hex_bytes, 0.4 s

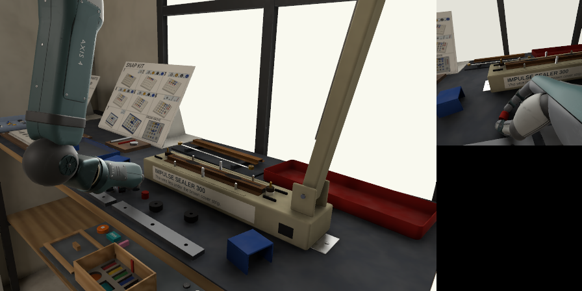R -209 296 647, -28 68 68, 92 0 38, 10, tips 16 29 124, 16 64 125, 6 43 68. Base. Camera 310, 1 28 96, 100 -3 0

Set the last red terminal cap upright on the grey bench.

8E47FC72A800800800E1E7FA7F27FE80080080080180081F800800800
